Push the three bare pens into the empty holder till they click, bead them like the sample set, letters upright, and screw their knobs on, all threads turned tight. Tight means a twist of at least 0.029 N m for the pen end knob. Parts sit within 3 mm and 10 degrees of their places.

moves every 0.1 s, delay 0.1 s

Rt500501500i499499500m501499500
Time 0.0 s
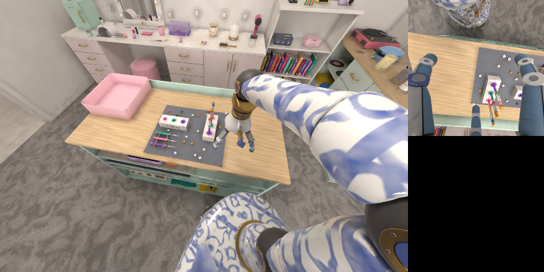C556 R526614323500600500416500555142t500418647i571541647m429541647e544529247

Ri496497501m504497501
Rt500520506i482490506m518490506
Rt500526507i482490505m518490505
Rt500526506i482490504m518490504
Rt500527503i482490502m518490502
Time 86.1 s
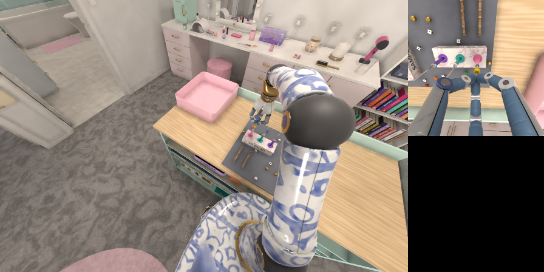C556 R565632362503600499457502590002t500491645i508505645m492504644e545545287

R500525500
R500524500i498499499
R500519500
R500513500t500500501i500501501m500500501
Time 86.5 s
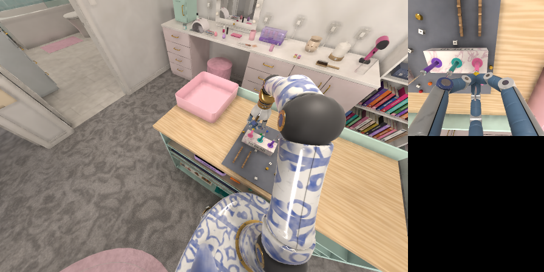C556 R565644362503600499457502590000t500492645i507504644m493504644e545547290

Ri499500500m501500500
Rt500501500i498499500
Rt500501499i497498498m504498498
R500506500i496497498
Ri497498499m503498499
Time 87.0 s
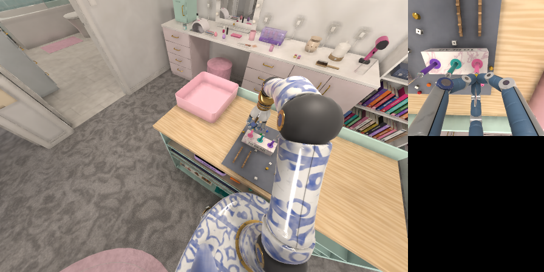C556 R565644362503600500457502590003t500492645i508505645m491505645e545548291

Ri499499500m501500500
Rt500500501i500501500m499500500
Rt500498501i501501500m499501500
Rt500497501i502501500m498501500
Rt500496501i503502501m497502501
Rt500491501i507504501m493504501
Rt500486501i512506502m489506502
Rt500486501i513507502m488507502
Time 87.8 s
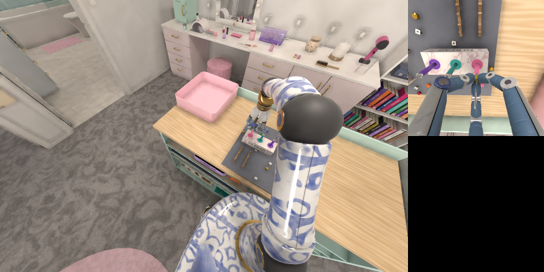C556 R565645362503600499457502590010t500488645i511507645m488507645e545548291

Rt500493501i507504501m494503501
R500498500t500499501i501501501m499500501
R500494500i498499500m502499500
R500488500t500502500
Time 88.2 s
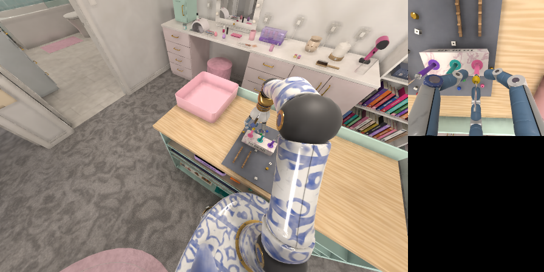C556 R565646362503600499457502590033t500476646i521513646m479512647e545548291

R500479500i499499500
R501471500
R507467499500501500500
R514467499500502500500
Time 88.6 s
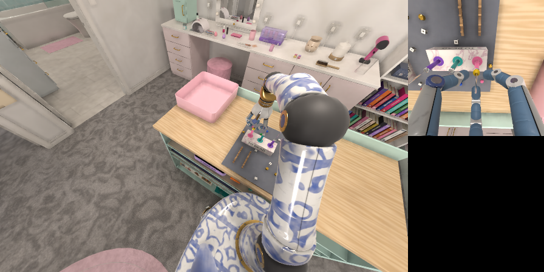C556 R565639362503600499457502590030t500477647i520512647m480511647e546546288

R525472499500503500500e506498497
R536479499500504500500
R546487498500506501500
R552492497500507501500
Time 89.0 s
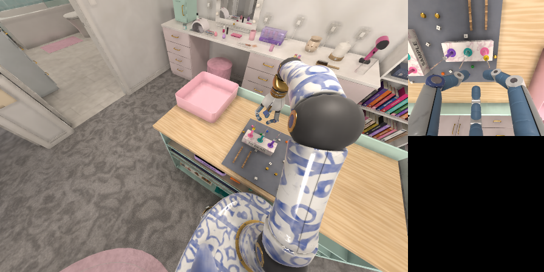C556 R575626362503600500461501592029t500477647i520511647m480511647e549545286

R554497497500507500500
R552502497500506500500
R548511497500506500500
R545520498501506500500
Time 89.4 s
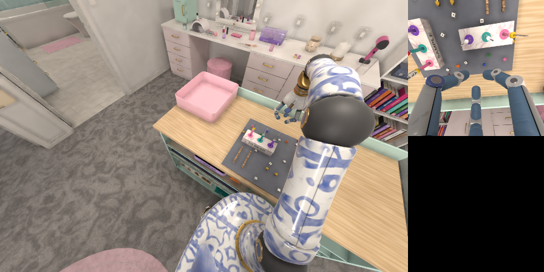C556 R597624361502600499470501595029t500477647i520511647m480511647e558548290

R541529499501507500500
R539535498500507500500
R538539498500506500500
R537541499501506500500
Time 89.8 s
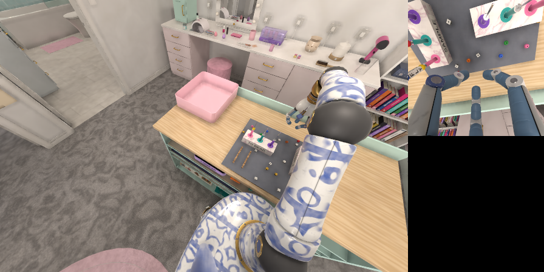C556 R615636360501600499480501598029t500477647i520511647m480511647e568556295

R537541498501507500500
R535539498501506500500
R532536499501505499500
R527530499501505499500e516526508
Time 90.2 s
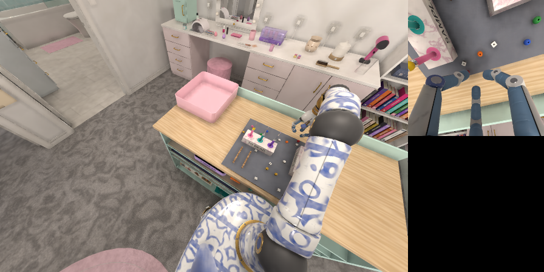C556 R630653359500600500489500599029t500477647i520511647m480511647e579568300

R520522499500504500500
R513514500500502500500
R506507500
hold
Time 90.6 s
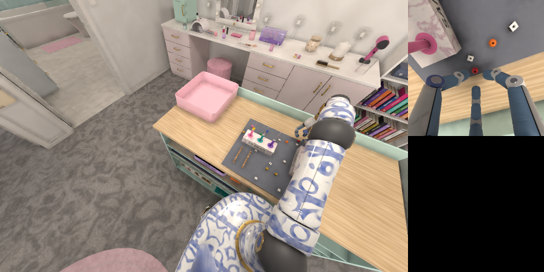C556 R639663359500600500494500600029t500477647i520511647m480511647e585578302

hold
R500499500
hold
R500503499
R500507499
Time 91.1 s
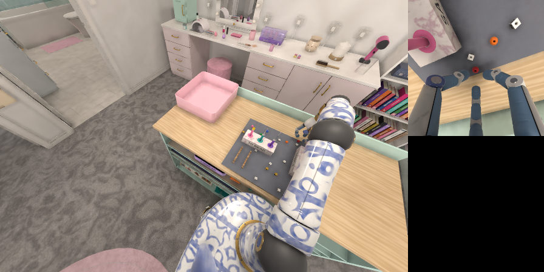C556 R640663359500600500494500600029t500477647i520511647m480511647e585578302

R500512499
R500514500
R499514500
R499512499
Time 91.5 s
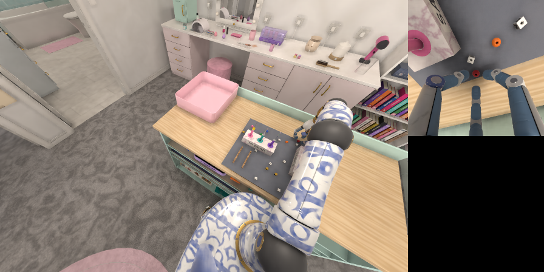C556 R640667359500600500494500600029t500477647i520511647m480511647e586580303

R500509499
R500505500
R500502500
hold
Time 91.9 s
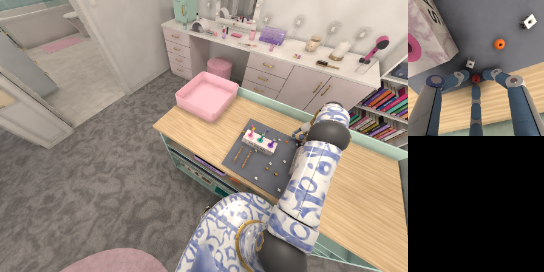C556 R639671359500600500494500600029t500477647i520511647m480511647e586581304

hold
Rt500503500i498499500m503498500
Rt500505500i496497500m505497500
Ri496497500
Rt500505500i495497500m505497500
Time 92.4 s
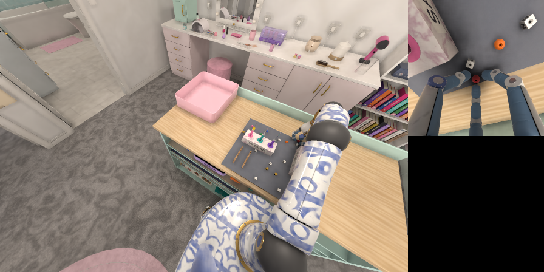C556 R639672359500600500494500600023t500481647i518510647m483510647e586581304

Rt500505500i495498500m505497500
Rt500505500i495498500m505497500
Rt500505500i495497500m505497500
Rt500501500i499499499m502499499
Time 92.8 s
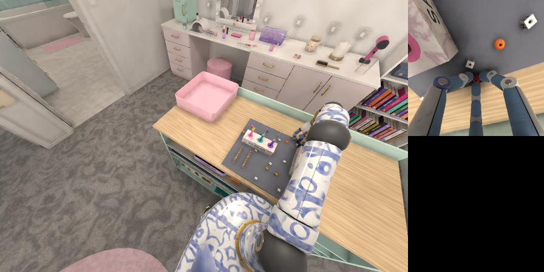C556 R639672359500600500494500600013t500486647i513508647m488507647e586581304

Ri498499498m502499498
R500502500
R500503500t500501499i498499499
R500503500
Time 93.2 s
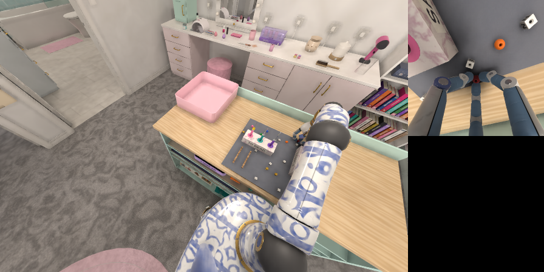C556 R639672359500600500494500600012t500486647i513507646m488507647e586582304

hold
hold
R499499500t500504498i495497498m505497498
R498495500t500505497i494497497m506496497
R493487500500499500500t500505498i494496497
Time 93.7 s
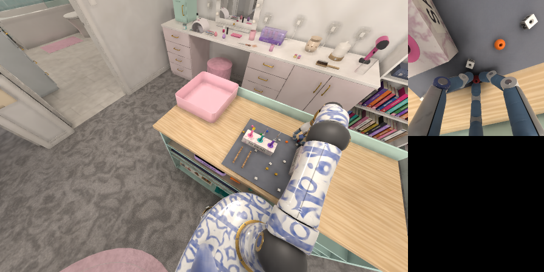C556 R639672359500600500494500600012t500486646i513507646m488507646e586581304

R487479499500498500500
R479471498500496500500
R473466498500494500500
R467462498500493500500
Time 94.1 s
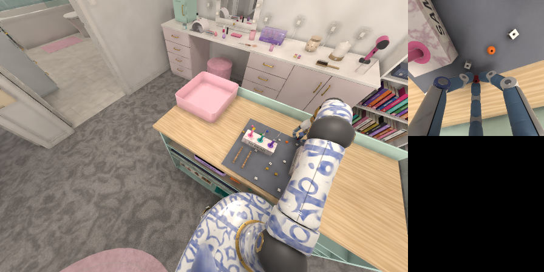C556 R634664358500600500491500600011t500487646i512507646m489506646e582574302

R464462497500493500500
R462462497499493501500
R462463497499492501500
R460466497499492501500
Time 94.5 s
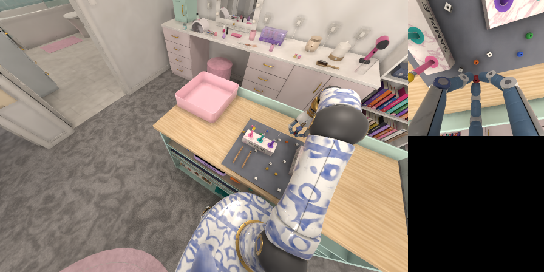C556 R620648357501600501481500598011t500487646i512507646m489506646e571559297

R458468497499492500500e473476485
R456472497500492500500e473478485
R454475497500493501500
R454478497499493501500
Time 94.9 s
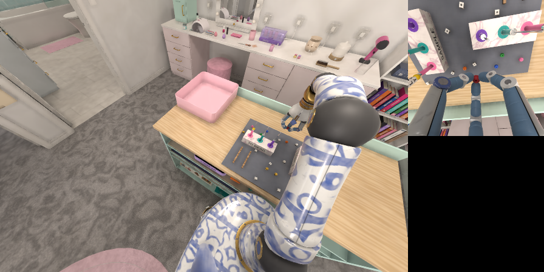C556 R602635356501600501469500595011t500487646i512507646m489506646e560548289

R455480497499493500500
R461485498499494500500
R468489498500495501500
R479495499500496501500
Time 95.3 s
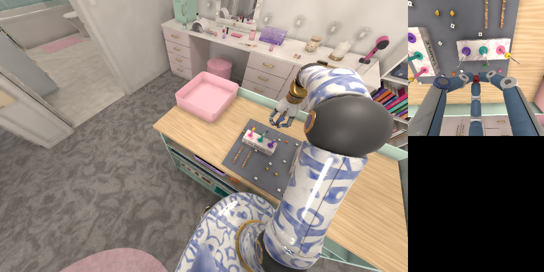C556 R585627355501600500461500592011t500487646i512507646m489506646e552542282

R488499499
hold
R499501500
hold
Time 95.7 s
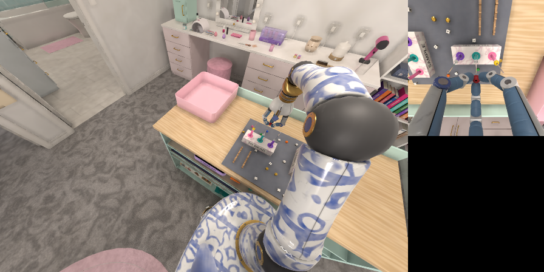C556 R577626354500600500457500590011t500487646i512507646m489506646e550541280

hold
hold
R501502500
R501505500
R501507499
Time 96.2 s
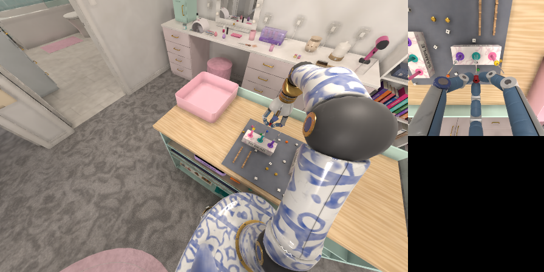C556 R577626354500600500457500590011t500487646i512507646m489506646e550541280

R500508499
R500508499
R500507500
R500509500
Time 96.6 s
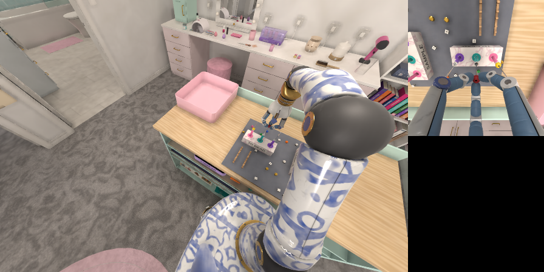C556 R577630354500600500457500590011t500487646i512507646m489506646e550541281

R500513499
R500519500
R500523500
R500525500m505498498
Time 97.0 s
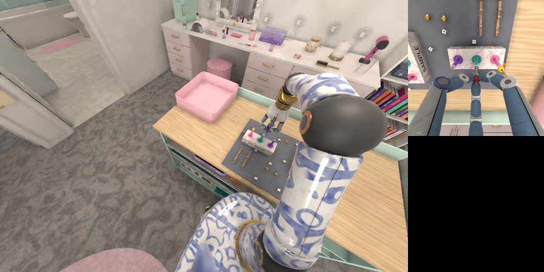C556 R578635354500600500457500590011t500487646i512507646m489506646e551542283

R500523500
R500518500
R500512500
R500505500
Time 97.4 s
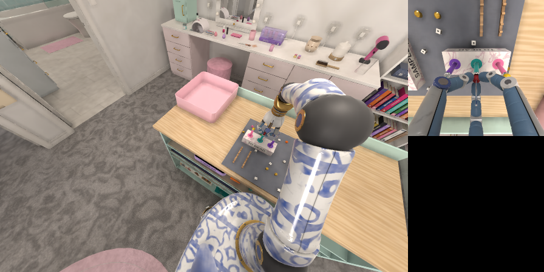C556 R577645354500600500457500590011t500487646i512507646m489507646e551545286

Ri495497498m504498498
Rt500503498i496498498
hold
Rt500503499i497498499m502499499
Rt500501500i499499500m501499500
Rt500499500i501500500m499500500
Ri501501500m499501500
Rt500498500i502501500m498501500
Rt500497500i502501500m498501500
Rt500494500i505503500m495503500
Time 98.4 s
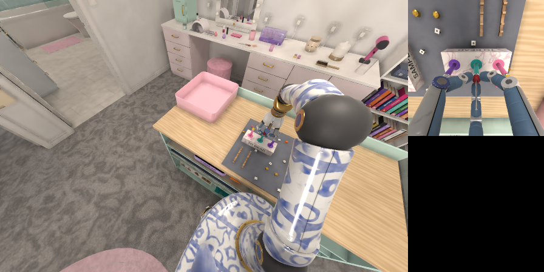C556 R577646354500600500457500590014t500485646i514508647m487508647e551545287

Rt500494500i505503500m494503500
Rt500495500m495503500
hold
R500499499
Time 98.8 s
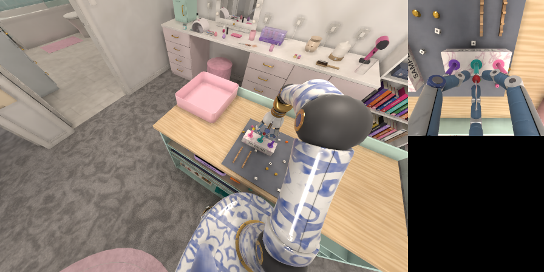C556 R577646354500600500457500590026t500479646i519511647m482510647e551545287

R500495499
R500488500
R500479501
R500471501
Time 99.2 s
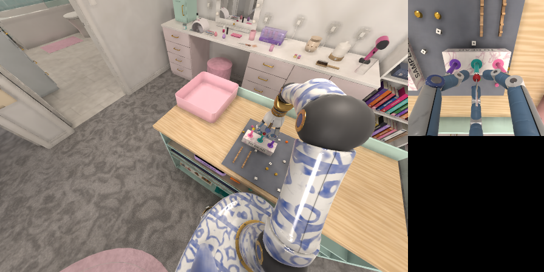C556 R577644354500600500457500590029t500478646i519511647m481511647e551544286

R498463504
R497457509500501500500
R494457516499502500500
R493459522499504500500
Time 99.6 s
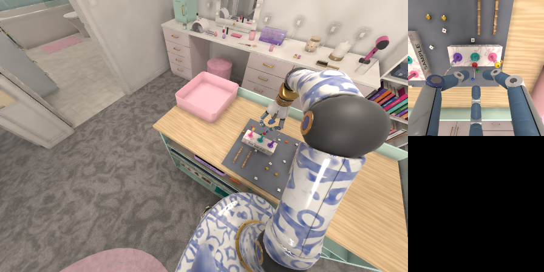C556 R577629356500600500457500590029t500478646i519511647m481511647e551542282

R492468526500504500500e496512517
R494479527500505500500
R499498523500505500500
R505517517500505500500
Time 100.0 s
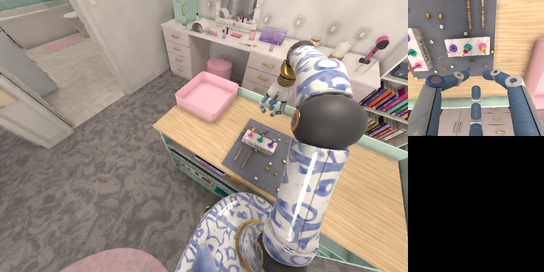C556 R574615366500600500463500593029t500478646i519511647m481511647e550546288

R510535510501505500500
R514546506501505500500
R516552503501505500500
R516552503500505500500
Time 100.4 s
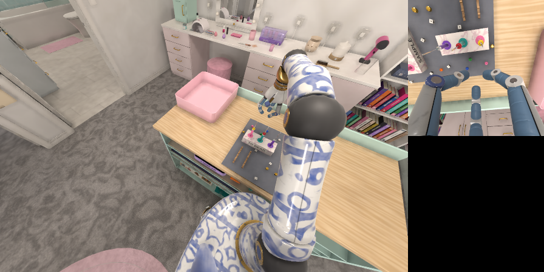C556 R577627371500600500470500595029t500478646i519511647m481511647e552552295

R515553503500505500500
R515551503501505500500
R513546502501505500500
R512539501501504500500
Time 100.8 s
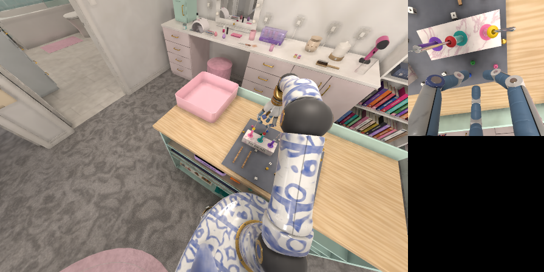C556 R583647372500600499476501597029t500478646i519511647m481511647e555559301

R509528502
R506518501500501500500
R502508500500501500500e497505504
Re496501502
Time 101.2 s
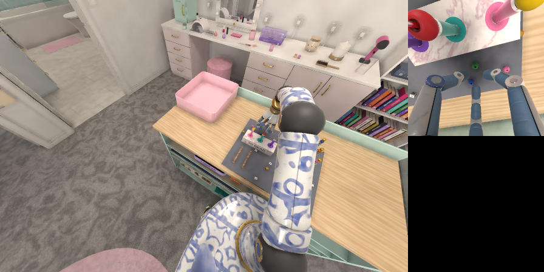C556 R588662373500600500481500598029t500478646i519511647m481511647e558566305

hold
hold
R499503499
R497507497
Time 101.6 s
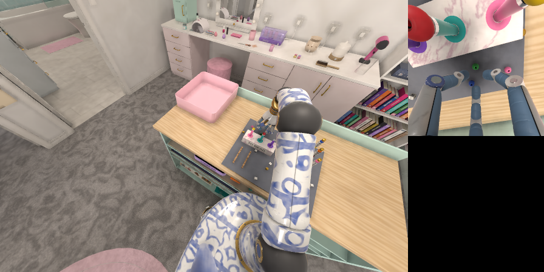C556 R588663373500600500481500598029t500478646i519511647m481511647e557566306

R496512496
R496514496
R497514497
R499512498
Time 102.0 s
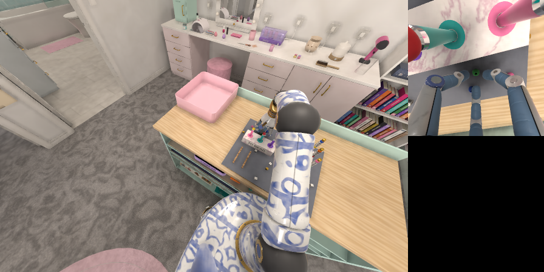C556 R587667372500600500481500598029t500478646i519511647m481511647e557567306

R500509499
R500506500
hold
hold
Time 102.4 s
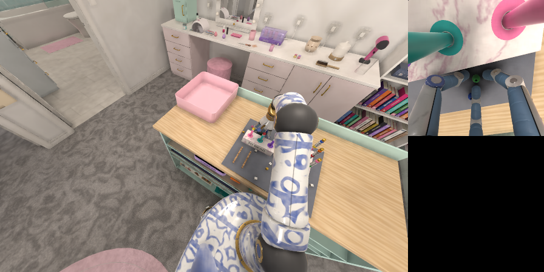C556 R586672371500600500481500598029t500478646i519511647m481511647e557568307

hold
Rt500504500i495497500m505497500
hold
Rt500504501
Rt500504501i495497500m505497500
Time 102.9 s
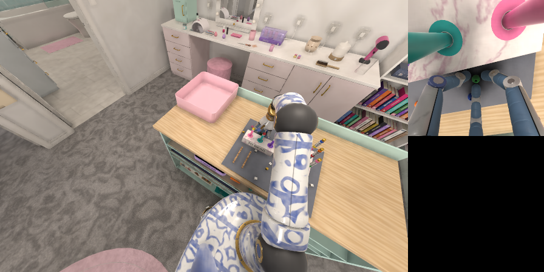C556 R586672371500600500481500598023t500480646i517510647m484510647e557568307

Rt500505500i495497500m505497500
Rt500506500i495497500m505497500
Rt500506500i495497500m505497500
Rt500501499i498499498m502499498
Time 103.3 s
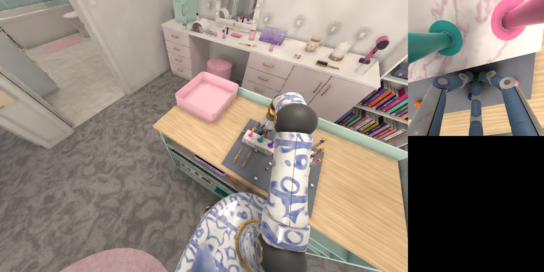C556 R586672371500600500481500598012t500485647i512507648m488507648e557568307

R500502500i498499498m502499498
R500504500
hold
R500503500
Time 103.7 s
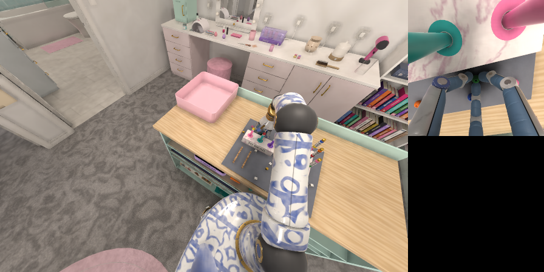C556 R586672371500600500481500598013t500485647i512507647m488507647e557568307

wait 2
R500500500t500505498i494497497m505497497
R500496500t500506498i493496497m506497497
R500488499
R499479498m506497497
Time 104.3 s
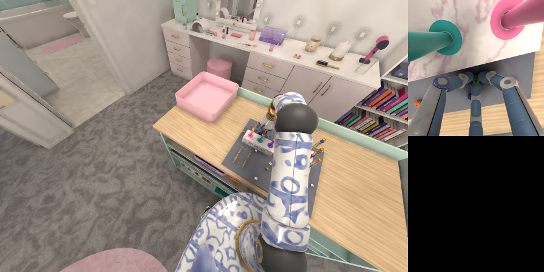C556 R586671371500600500481500598011t500486646i512507646m489506646e557568307

R498470497500499500500
R496464495500498500500
R494457492500497500500
R492454489500496500500
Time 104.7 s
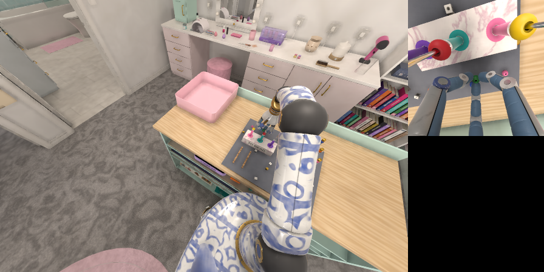C556 R585658369500600500479500598011t500486647i512507647m489506646e556561303

R491450488500496500500
R491448487499495500500
R490448486499495500500
R490449487499495500500
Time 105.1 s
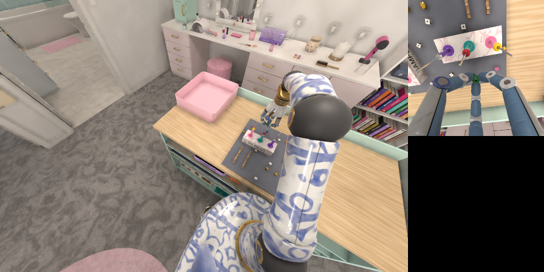C556 R581637364500600501473499596011t500486647i512507647m489506646e553550293

R491451486499495500500
R493455486499495501500e494486481
R498466484499495501500
R505481483499495500500
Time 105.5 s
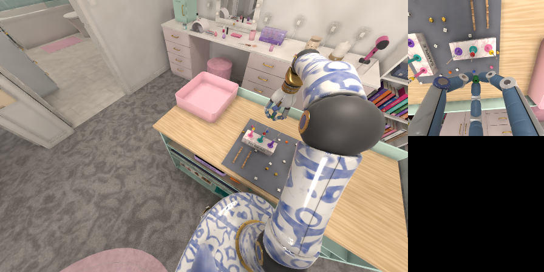C556 R578617358500600500466499594011t500486647i512507647m489506646e551542283

R515500480500496500500
R521514478500496500500
R522521480499496500500
R520523484499496500500m507498498
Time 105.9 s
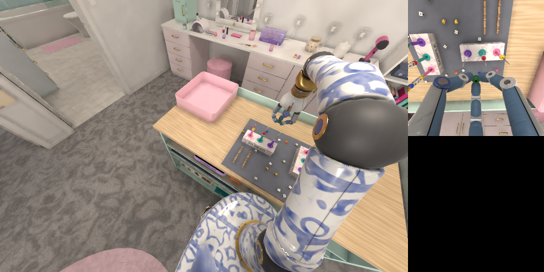C556 R584618350500600500460499592011t500486647i512507647m489506646e552539277

R514519489
R508512493500499500500
R503506497
R501503500
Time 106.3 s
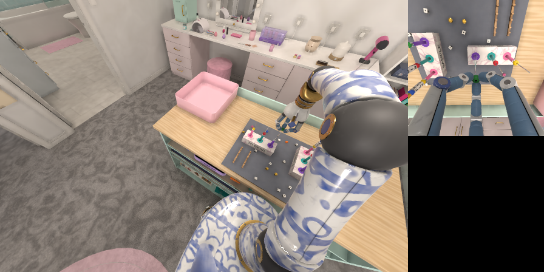C556 R589625346499600500457500590011t500486647i512507647m489507647e554539276

R501502500
hold
hold
hold
R499501500501500500500
